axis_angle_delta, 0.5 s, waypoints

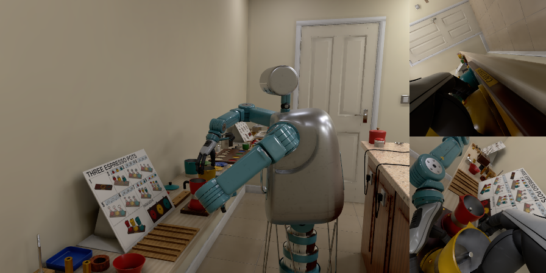R 438 -49 154, 0 0 -100, 35 93 0, 76, tips 15 3 125, 25 93 126, 7 94 125. L 433 -43 44, 89 -30 -34, 31 95 0, 76, tips 15 -3 125, 23 -97 127, 5 -92 125. Base. Camera -18 1403 551, 30 -94 -16, -95 -31 0

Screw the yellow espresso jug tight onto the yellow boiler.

right position: 0.2 -0.1 -0.4; rotation: 0.00 0.01 -1.00 49.8; gripper: 6.2; thumb: 0.3 3.9 -0.4; index: -0.3 -2.1 0.0; middle: -0.1 -2.0 -0.2
left position: 0.1 -0.1 -0.1; rotation: 0.66 -0.14 -0.74 0.4; gripper: 6.2; thumb: 0.0 -4.2 -0.7; index: 0.0 1.2 0.2; middle: 0.1 2.3 -0.4
base: 0.0 0.0 0.0
